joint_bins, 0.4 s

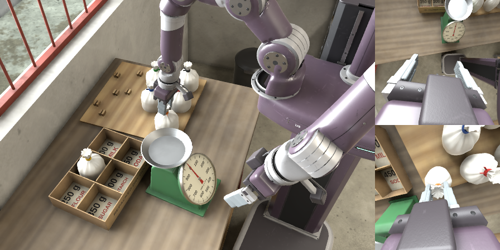R joints 92 42 40 93 -4 -2 4, 49 -552 927, 0 -14 -99, -100 3 0, 30. L joints -33 31 4 98 39 44 -97, 390 -148 1198, -10 -46 -88, -98 21 0, 94. Torso joints 884. Base. Camera 819 -62 1862, -59 -31 -75, -46 89 -1

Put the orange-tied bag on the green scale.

128 81 149 133 143 149 113 1 129 129 125 131 129 127 126 255 129 128 128 128
